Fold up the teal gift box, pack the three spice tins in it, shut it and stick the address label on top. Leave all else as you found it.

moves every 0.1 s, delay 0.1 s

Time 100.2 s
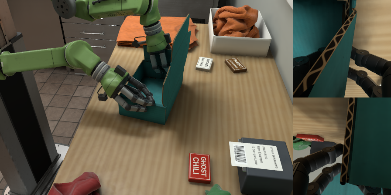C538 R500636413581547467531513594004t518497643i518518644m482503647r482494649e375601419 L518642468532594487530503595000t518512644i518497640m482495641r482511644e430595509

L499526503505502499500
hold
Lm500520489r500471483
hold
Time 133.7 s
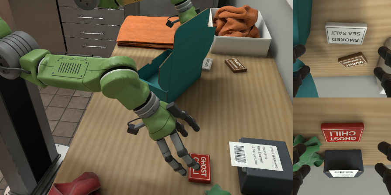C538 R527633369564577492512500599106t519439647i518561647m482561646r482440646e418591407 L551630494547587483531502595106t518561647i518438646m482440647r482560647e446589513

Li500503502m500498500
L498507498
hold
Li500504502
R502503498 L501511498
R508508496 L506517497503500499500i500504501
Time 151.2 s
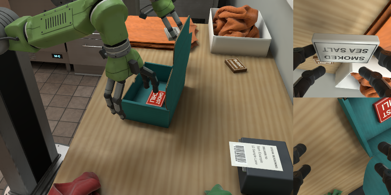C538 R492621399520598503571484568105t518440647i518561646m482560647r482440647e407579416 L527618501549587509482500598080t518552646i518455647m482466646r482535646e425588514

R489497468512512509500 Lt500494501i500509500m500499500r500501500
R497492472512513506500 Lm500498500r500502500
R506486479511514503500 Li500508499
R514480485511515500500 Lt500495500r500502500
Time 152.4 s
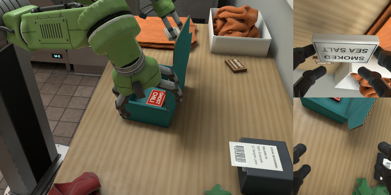C538 R504602378527588539595469507105t518440647i518561646m482560647r482440647e424560397 L527618501549587509481500598080t518551646i518455647m482467646r482534646e425587514

R500498501
hold
Lt500493500i500510499m500501500r500499500
Lt500492500i500512499m500502500r500497500
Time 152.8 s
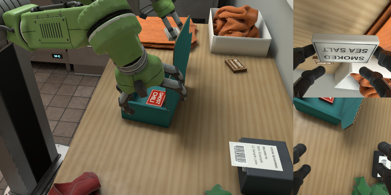C538 R506601378528587540595468502105t518440647i518561646m482560647r482440647e425560396 L527618501549587509481500598081t518552646i518455647m482465646r482536646e425587514

Lm500503500
L499500502m500502500
Lt500493501i500511500m500500501r500501500
Lt500494500i500510500m500498500
Li500509500r500502500
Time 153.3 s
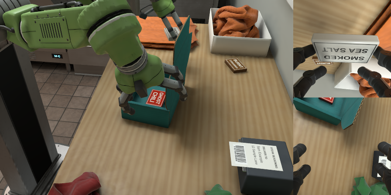C538 R506601378529587540595468503105t518440647i518561646m482560647r482440647e425560396 L527619502549587509481500598080t518551646i518455646m482468646r482534646e425588514

Lt500495500m500498500r500502500
L498499497500501500500i500508499m500498500r500502500
L494499481500504500500i500509499m500499500r500501500
L489500463500508500500t500494501i500511500m500501500r500499500
R499499500 L485501451500511500500t500493501i500512500m500503500r500497500
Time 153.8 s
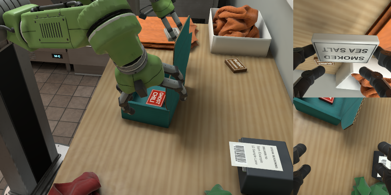C538 R506601378529587540595468503105t518440647i518561646m482560647r482440647e425560396 L527618499549587508483500599081t518551646i518455646m482465646r482536646e425587514

L484501447500512499500
L484501445499512500500t500492500
L484501446499513500500t500493500i500510499m500500499r500501500
L485500446499513500500i500509499m500499500
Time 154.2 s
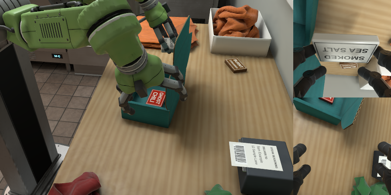C538 R506601378528587540595468503105t518440647i518561646m482560647r482440647e425560396 L521619478550586501499500600080t518552647i518455647m482467646r482534646e424588512

L485501446500513500500t500494500m500498500r500502500
L485501446499512500500t500495500i500509500m500497501r500502500
L484503447499512500500i500508500
L486510452499511500500i500509500m500499500
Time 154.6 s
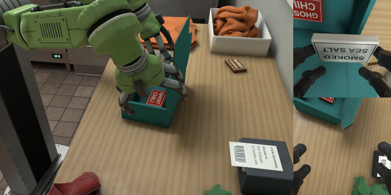C538 R506601378529587540595468503105t518440647i518561646m482560647r482440647e425560396 L515620455550586492516499599080t518551646i518455647m482466646r482535646e426587507

L488520461500510500500t500493500i500511499m500502499r500499500
L492531477i500512499m500503499r500497500
L496538490499503501500t500492500
L499536499t500493500m500501500r500499500
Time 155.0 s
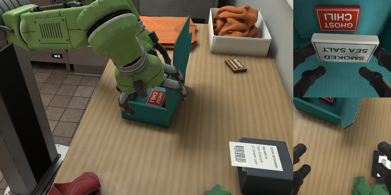C538 R506601378529587540595468503105t518440647i518561646m482560647r482440647e425560396 L511627438548586486529499596080t518551646i518455647m482466646r482535646e428588502

L500529502i500510499m500499500r500501500
L499521503t500494500r500502500
L499516502t500495500i500509500m500498501r500502500
L499508502i500508500r500502500
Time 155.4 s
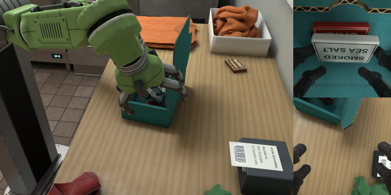C538 R506601378529587540595468503105t518440647i518561646m482560647r482440647e425560396 L511640437547587485530500596080t518551646i518455646m482467646r482534646e428591502

Lm500498500r500502500
Li500509500r500501500
L499499501t500494501i500510500m500501500r500499500
Lt500495500i500508500
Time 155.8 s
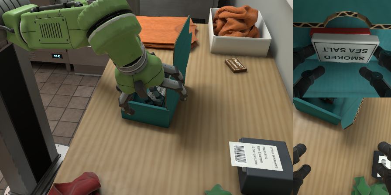C538 R506601378529587540595468503105t518440647i518561646m482560647r482440647e425560396 L511643437548587485530500596081t518552646i518455646m482465646r482536646e427592503

L500500501t500498500i500503500m500501500r500499500
Lt500501500i500499500m500499500r500501500
Lt500501500i500498500m500498500r500502500
Lt500502500i500498500m500497500r500503500
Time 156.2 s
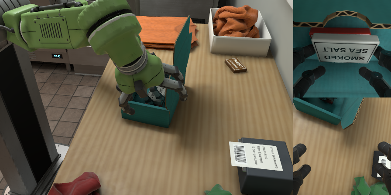C538 R506601378529587540595468503105t518440647i518561646m482560647r482440647e425560396 L511643437547587485530500596083t518553646i518454647m482465646r482536646e428592503

L500500501500499499500t500502500i500497500m500496500r500504500
Lt500505500i500495500m500492500r500508500
Lt500508500i500490500m500482500r500518500
L499495501t500511500i500488500m500479500r500520500
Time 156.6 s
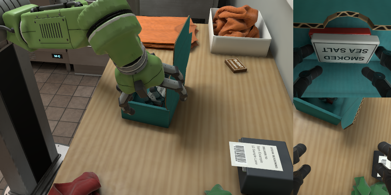C538 R506601378529587540595468503105t518440647i518561646m482560647r482440647e425560396 L511643437548586486529500596091t518557646i518449647m482459646r482542646e428592503

L499480502t500506500i500492500m500484500r500515500
L499462502t500500501
L501450507500499500500t500496500
L503449515500497500500
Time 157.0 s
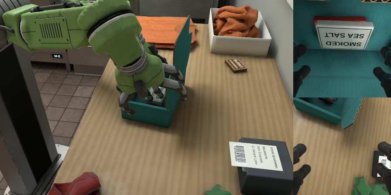C538 R506601378529587540595468503105t518440647i518561646m482560647r482440647e425560396 L511633438549586485529500596107t518563647i518440647m482440647r482560647e428590503

L507462531500493499500
L511477546500490499500
L513490555500488499500
L514496557500488498500
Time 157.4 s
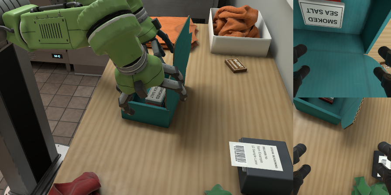C538 R506601378529587541595468503105t518440647i518561646m482560647r482440647e425560396 L514619451551586490519500598105t518561646i518440647m482440647r482560647e427587505

L514499558500487498500
L514499557500487498500
L513499557501487498500
L514499556501487498500
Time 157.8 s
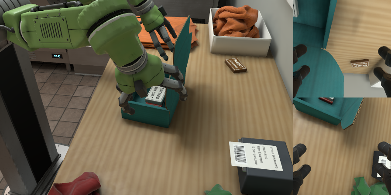C538 R506601378529587540595468503105t518440647i518561646m482560647r482440647e425560396 L520619475554584498502501600105t518561646i518440647m482440647r482560647e423588512

L516499556501488498500
Re501499500 L520499552500491498500e506505503
L531502537500500498500
L543504519500509499500
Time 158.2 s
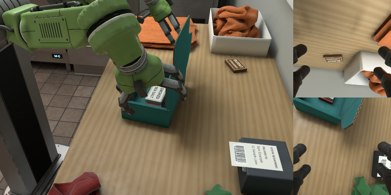C538 R506601378529587540595468503105t518440647i518561646m482560647r482440647e425559396 L528619497555583506488501599105t518561646i518440647m482440647r482560647e422589514

L550504503501516499500
L551505494501518499500
L551507490500519499500
L551507489500516499500
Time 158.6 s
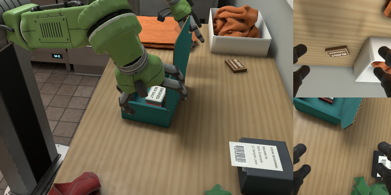C538 R506601378529587540595468503105t518440647i518561646m482560647r482440647e425559396 L548621498555583495509500600105t518561646i518440647m482440647r482560647e437588513

L547509488500505499500
L540511487500493499500
L530513487500485499500
L523512488500482499500
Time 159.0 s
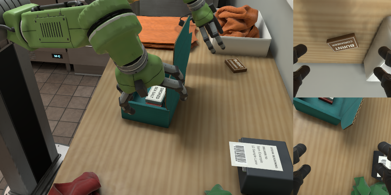C538 R506601378529587540595468503105t518440647i518561646m482560647r482440647e425559396 L567626494555583494511500599105t518561646i518440647m482440647r482560647e454584511

L519511489500480499500
L518510490500480499500
L516509491500483500500
L513507492500486500500
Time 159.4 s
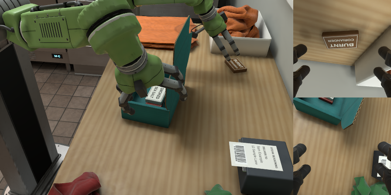C538 R506601378529587540595468503105t518440647i518561646m482560647r482440647e425559396 L575631491555583509484500599105t518561646i518440647m482440647r482560647e464580505

L507503496500492499500
L501501498500497499500
hold
hold
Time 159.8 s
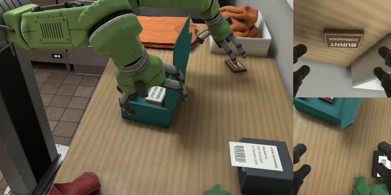C538 R506601378528587540595468503105t518440647i518561646m482560647r482440647e425559396 L578633489554583515474500597105t518561646i518440647m482440647r482560647e469577501

hold
hold
L505506501e509490499
L511512502499500501500
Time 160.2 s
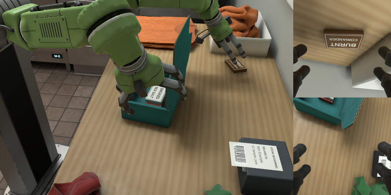C538 R506601378529587540595468503105t518440647i518561646m482560647r482440647e425559396 L578633489555583514474500597105t518561646i518440647m482440647r482560647e469577501

L513515503
L511516503
L508514503
L506512502
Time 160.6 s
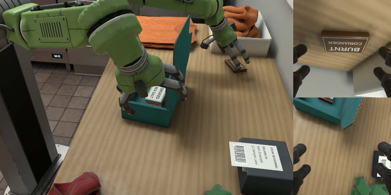C538 R506601378529587540595468503105t518440647i518561646m482560647r482440647e425559396 L584639490554583514474500597105t518561646i518440647m482440647r482560647e475573501

L504512502
L503511502
L503511502
L503510502
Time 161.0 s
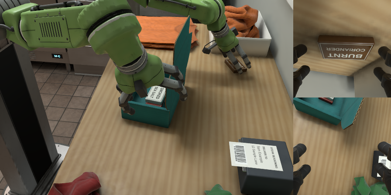C538 R506601378529587540595468503105t518440647i518561646m482560647r482440647e425559396 L586645491554583514474500597105t518561646i518440647m482440647r482560647e479571500

L501506501
L499502501
hold
hold
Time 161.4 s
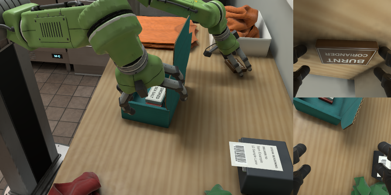C538 R506601378529587540595468503105t518440647i518561646m482560647r482440647e425559396 L587647491554583514474501597105t518561646i518440647m482440647r482560647e482569500

hold
hold
L498498501
L497498501
hold
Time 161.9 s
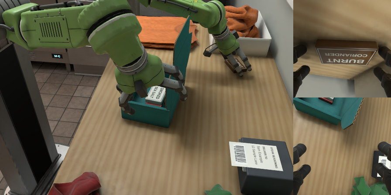C538 R506601378529587540595468503105t518440647i518561646m482560647r482440647e425559396 L587647491554583514474501597105t518561646i518440647m482440647r482560647e482569500

hold
hold
hold
L498498501501500500500t500493500i500505500m500505500r500494500
Lt500488500i500511500m500511500r500489500
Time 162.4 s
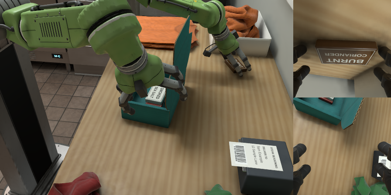C538 R506601378529587540595468503105t518440647i518561646m482560647r482440647e425559396 L587647491554583514474500597105t518561646i518440647m482440647r482560647e482569500

Lt500488500i500512500m500512500r500488500
L498498501500500499500i500512500m500512500r500488500
Lt500496500i500505500m500505500r500495500
Lt500508500i500499500m500505500r500496500
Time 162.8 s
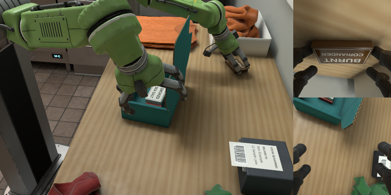C538 R506601378529587540595468503105t518440647i518561646m482560647r482440647e425559396 L587647491554583515474500597082t518549646i518451647m482454647r482546647e481570500

Lt500500501i500510500m500508500r500492500
L497497501t500491500i500521498m500518498r500481498
L496485501t500478499i500532495m500528495r500471495
L492472502500502500500t500478498i500528495
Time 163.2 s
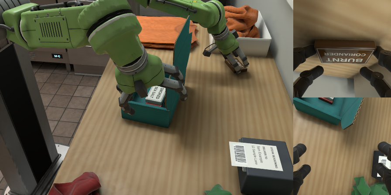C538 R506601378529587540595468503105t518440647i518561646m482560647r482440647e425559396 L586646491554583515474500597080t518552647i518456647m482467646r482533646e481570500

L485465504500506500500t500480498i500526496m500511498r500489498
L477467506500511500500t500485499i500521497m500497501r500504501
L473472506500516500500t500488500i500517499m500490503r500510503
L472479506500519500500t500490500i500514499m500488503r500512503
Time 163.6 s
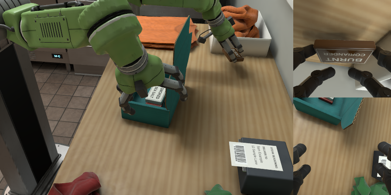C538 R506601378528587540595468503105t518440647i518561646m482560647r482440647e425559396 L580633492556583509485500599079t518551646i518455646m482480643r482519643e471575503

L472484506500520500500t500492500i500512499m500490502r500510502
L471485506500519500500t500493500i500511499m500492501r500508501
L466484507500517501500i500510500m500494501r500506501
L460484508500514501500t500494501i500509500e468512511
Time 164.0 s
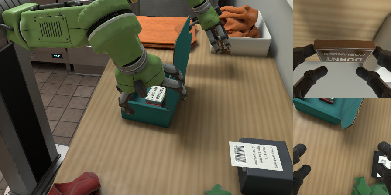C538 R506601378528587540595468503105t518440647i518561646m482560647r482440647e425559396 L569626494556583494511500599080t518551646i518454647m482468646r482531646e458580509

L453485509500504500500i500508500m500497500r500503500
L448489510500493500500t500495500
L447491510500485500500i500508500m500498500r500502500
L449493509500482501500t500494500i500510500m500501500r500499500
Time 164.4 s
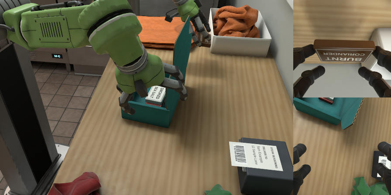C538 R506601378528587540595468503105t518440647i518561646m482560647r482440647e425559396 L550621497556583493513500599081t518551647i518454647m482465646r482535646e442585513

L450494506500481501500t500492501i500512500m500503500r500497500
L451496500500483501500t500492500i500513499m500504499r500496499
L458498483i500512499
L467500465500500500500t500493500i500511499m500499500r500501500
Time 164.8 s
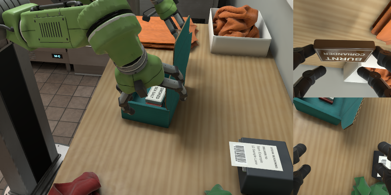C538 R506601378528587540595468503105t518440647i518561646m482560647r482440647e425559396 L530618498556583506489500599080t518551647i518454647m482467646r482532646e424586514

L476502452500507500500t500494500i500510499
L481504447500511501500i500509500m500497501r500503501
L484503446500512501500
L485503447500512501500t500495500i500508500m500498500r500502500
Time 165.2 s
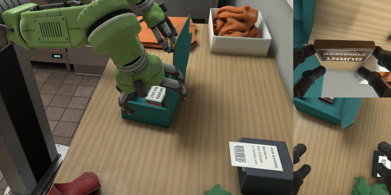C538 R506601378529587540595468503105t518440647i518561646m482560647r482440647e425559396 L521619478556583501499499600081t518551646i518454647m482466646r482534646e419586514

L485502447500512500500
L485502447499513500500i500509500
L484502446499513500500t500493501i500511500m500502500r500498500
L485502448499512500500t500491500i500513499m500504499r500496499
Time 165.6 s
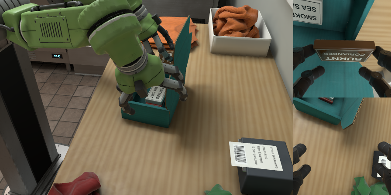C538 R506601378529587540595468503105t518440647i518561646m482560647r482440647e425559396 L515620456555583492516499599081t518551646i518454647m482464646r482535646e422586510

L487502455499511500500i500514499m500505499r500495499
L489502465499509501500i500513499m500503500r500497500
L493500480t500493500i500511499m500499500r500501500
L497499493500502500500i500510500m500497501r500503501
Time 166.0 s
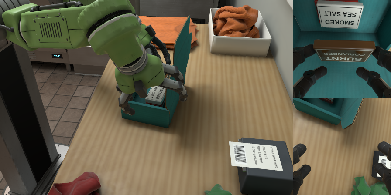C538 R506601378529587540595468503105t518440647i518561646m482560647r482440647e425559396 L510621438554583484529499596080t518550646i518454647m482469646r482531646e425585505

Lt500494501i500509500
Lt500495500m500497500r500503500
L499499502499500500500i500508499r500502500
Lm500498500
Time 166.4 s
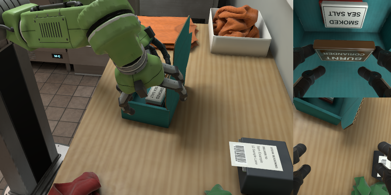C538 R506601378529587540595468503105t518440647i518561646m482560647r482440647e425559396 L510621438554583484530499596081t518551647i518454647m482465646r482534646e426585504

L500506501t500493500i500511499m500501500r500499500
L501517500499500500500t500492501i500512500m500503500r500497500
L501527500m500504500
L499529500t500492500m500502500
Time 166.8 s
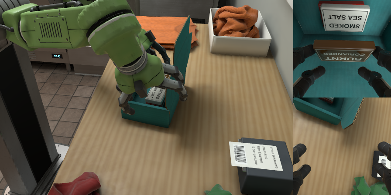C538 R506601378529587540595468503105t518440647i518561646m482560647r482440647e425559396 L511626437553583483530500596080t518550647i518454647m482466646r482533646e426586504

L499526500t500494500i500511500m500499500r500501500
L498520500i500510500
L499514501t500495500i500509499m500497500r500502500
L499511501r500502500
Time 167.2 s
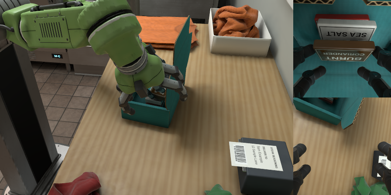C538 R506601378529587540595468503105t518440647i518561646m482560647r482440647e425559396 L511636437553583483529500596080t518550647i518454647m482466646r482533646e425589505

L499508501r500502500
Li500509500r500501500
Lt500494500i500510500m500501500r500499500
Lt500493500i500511500m500502500r500498500
Lt500492500
hold
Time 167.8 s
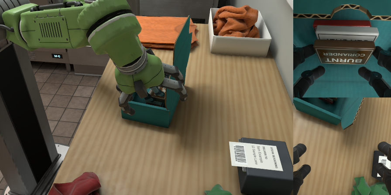C538 R506601378529587540595468503105t518440647i518561646m482560647r482440647e425559396 L511639437554583483530500596080t518551646i518454647m482466646r482534646e425590505

Lt500494500i500510500
L500501501i500509500m500499500r500501500
Lt500495500m500498500r500502500
L500501502500499500500i500508500
Lm500498500r500502500
Lt500494500i500509499m500501500r500500501
Lt500495500i500508500r500499500
Lt500498500i500503500m500501500r500499500
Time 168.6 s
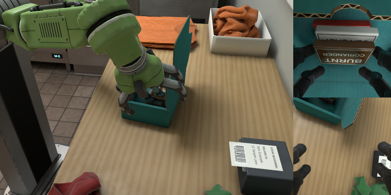C538 R506601378529587540595468503105t518440647i518561646m482560647r482440647e425559396 L511639437554583483529500596081t518551646i518454646m482465646r482535647e425590505

L499500501t500501500i500499500m500499500r500500499
Lt500502500i500499500m500498500r500502500
Lt500502500i500498500m500497500r500503500
Lt500503500i500498500m500496500r500504500
Lt500505500i500495500m500492500r500508500
Lt500509500i500490500m500482500r500518500
Lt500511500i500487500m500479500r500521500
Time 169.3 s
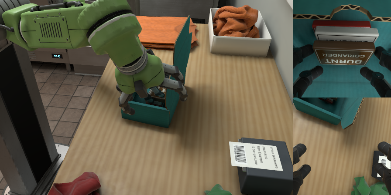C538 R506601378529587540595468503105t518440647i518561646m482560647r482440647e425559396 L511639437554583484529500596089t518555646i518450646m482461646r482539646e425590505

Lt500506500i500492500r500516500
Lt501500500i500497500m500492500
Lt500496500
hold
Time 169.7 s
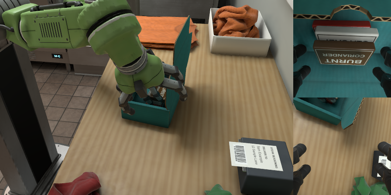C538 R506601378529587540595468503105t518440647i518561646m482560647r482440647e425559396 L511639437554583484529500596107t518563646i518439647m482440647r482559647e425590505

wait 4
L500500501
hold
hold
L499497501
L499486501
L499474501
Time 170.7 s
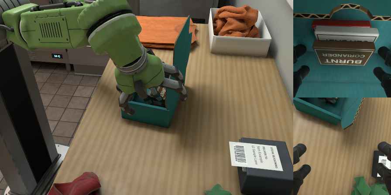C538 R506601378529587540595468503105t518440647i518561646m482560647r482440647e425559396 L511639437554583484529500596105t518560646i518439647m482439647r482560647e425590505

L499465501
L499462501
L500465501
L500474502
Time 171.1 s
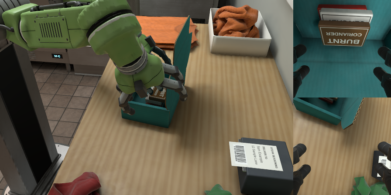C538 R506601378529587540595468503105t518440647i518561646m482560647r482440647e425559396 L511626437554583483529501596105t518560646i518439647m482439647r482560647e426587504

L499485502
L499494501
hold
hold
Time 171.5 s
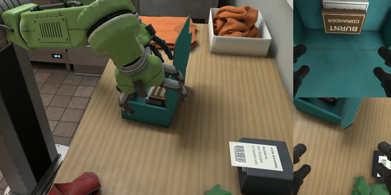C538 R506601378529587540595468503105t518440647i518561646m482560647r482440647e425559396 L511619437554583484529500596105t518560646i518439647m482439647r482560647e426585503

R500495506503501501500t500503500i500496500m500497500r500503500 L504496518505505503500t500497500i500503500m500503500r500497500
R502490512507503502500t500508500i500491500m500491500r500509500 L510492535510511507500t500491500i500508500m500508500r500492500
R504485517509504503500t500512500i500487500m500488500r500512500e507493498 L515489547513514510500t500488500i500512500m500512500r500488500
R505483519511505504500i500487500m500488500r500512500e508494497 L516489551515515511500i500512500m500512500r500488500e518488500
